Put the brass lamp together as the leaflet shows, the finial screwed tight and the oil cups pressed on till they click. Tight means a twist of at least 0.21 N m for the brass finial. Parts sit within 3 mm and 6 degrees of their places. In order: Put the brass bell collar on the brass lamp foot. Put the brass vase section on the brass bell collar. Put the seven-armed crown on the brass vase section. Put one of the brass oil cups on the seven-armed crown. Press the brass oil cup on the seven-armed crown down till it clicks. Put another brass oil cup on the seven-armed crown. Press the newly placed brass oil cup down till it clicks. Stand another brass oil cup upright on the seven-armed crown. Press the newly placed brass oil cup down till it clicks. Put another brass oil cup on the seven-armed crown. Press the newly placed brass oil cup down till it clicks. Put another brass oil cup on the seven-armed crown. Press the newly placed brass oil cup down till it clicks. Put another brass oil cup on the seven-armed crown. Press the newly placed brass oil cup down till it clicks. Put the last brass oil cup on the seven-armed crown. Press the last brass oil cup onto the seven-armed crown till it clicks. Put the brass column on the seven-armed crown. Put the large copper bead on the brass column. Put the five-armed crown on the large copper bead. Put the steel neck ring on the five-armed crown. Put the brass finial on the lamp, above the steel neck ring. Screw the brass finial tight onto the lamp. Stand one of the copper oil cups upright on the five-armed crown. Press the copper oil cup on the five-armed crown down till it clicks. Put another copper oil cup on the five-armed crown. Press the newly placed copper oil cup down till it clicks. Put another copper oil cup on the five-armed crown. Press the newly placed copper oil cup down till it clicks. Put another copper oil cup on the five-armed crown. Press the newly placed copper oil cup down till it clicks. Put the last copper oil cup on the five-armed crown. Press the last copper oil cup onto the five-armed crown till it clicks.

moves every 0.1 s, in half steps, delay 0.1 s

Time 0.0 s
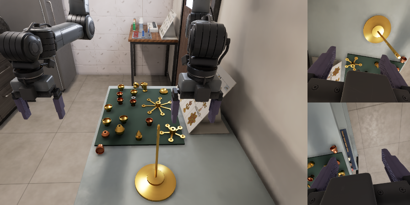C533 R416591367500600500400500494094e423543457 L528579354500600500400500493094e541535442

hold
B501498502
B502493508
B504485516
B506477523
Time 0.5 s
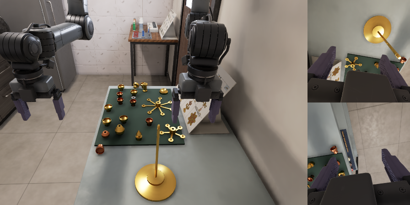C533 R416591364500600500400500491094e420543454 L528579354500600500400500491094e539535443

B509470530
B511464538
B513458545
B515453550
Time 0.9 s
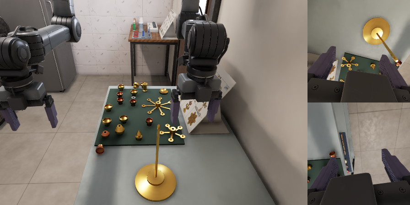C533 R415591351500600500402500480094e409543441 L527579353500600500402500480094e528535443

B517448555
B518444559
B520440563
B521437566
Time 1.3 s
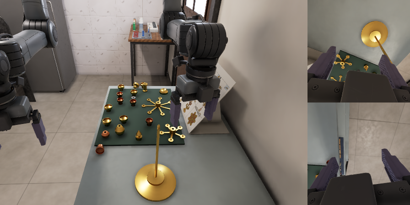C533 R416591330500600500407500463094e394543417 L526579353500600500407500462094e511535441

B522436568
B522435570
B522434570
B522435569
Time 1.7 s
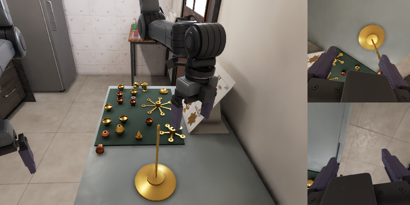C533 R423591306500600500418500443094e383543386 L526579352500600500418500443094e492535435

B521436567
B520438565
B520441563
B519445559
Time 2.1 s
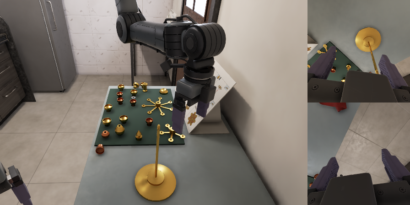C533 R434591285500600500431500428094e378543356 L525579351500600500431500428094e475535425

B516450553
B514455548
B512460542
B510466536
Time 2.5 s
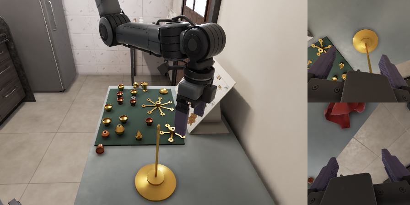C533 R445591271500600500443500418094e379543332 L525579350500600500443500418094e464535416

B508473529
B506480521
B504487514
B502494506
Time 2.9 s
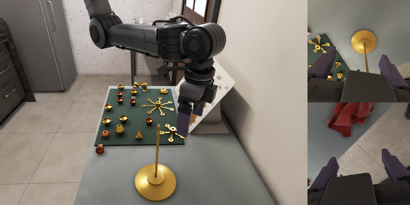C533 R451590265500600500449500414094e381543322 L525579350500600500449500414094e460535411

hold
hold
hold
hold
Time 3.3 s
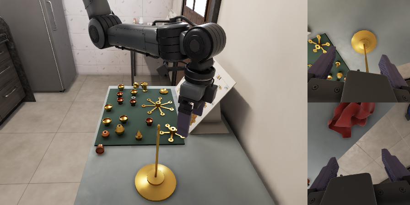C533 R451591265500600500449500414094e381543322 L525579350500600500449500414094e460535411

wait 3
Le494498490
hold
Le497498488
hold
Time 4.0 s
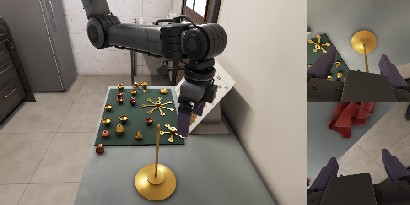C533 R451591265500600500449500414094e381543322 L525579350500600500449500414094e459535409

L500500500500500500476e500496487
R501498498497496496500 L499506515500496500500e495500497
R503498495493492492500 L498512532499490497500
R503496499488488488500 L495518562500484496500
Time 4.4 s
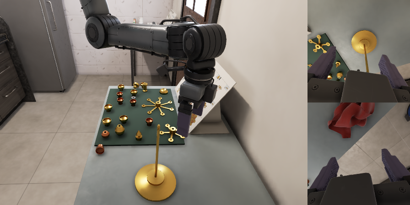C533 R452590264502600498451499413094e380543322 L525580352501600500451500413091e457536410

R505492504482482482500 L495520589501478494500
R506486512481478480500 L494522606499476493500
R506484516481478480500 L492520609499478493500
R507480517479478479500 L495520608501478494500
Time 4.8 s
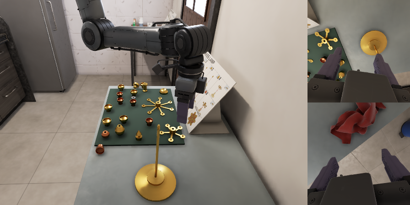C533 R453588266516598486463493407094e371544329 L524584372506600500466502406070e447542423

R507474519479478479500 L496520607501478494500
R506470520479478479500 L493518607501478494500
R507466523481480480500 L491518607501478494500
R507464523481480480500 L491518607501478494500
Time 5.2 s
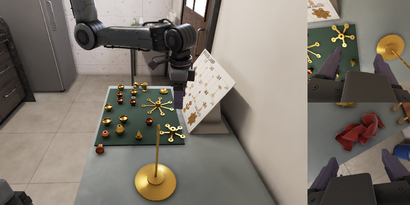C533 R454582270534591475477483404094e360543335 L523588396510599501483503402070e436544435

R507462523480478477500 L490518608501480494500
R506462525479478479500 L489518608500480496500
R506460525481478480500 L487518607500480496500
R507456523481478480500 L485518606499482493500
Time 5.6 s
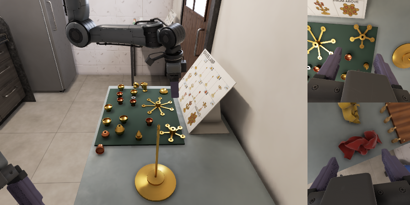C533 R456572276555578469491469405094e349540339 L520593423514599503501503400070e426543441

R507456528482478478500 L482516607501482494500
R507456528480478477500 L479516605501482494500
R508456526479478479500 L480516603501482494500
R507456528481480480500 L476518606500482496500e483498494
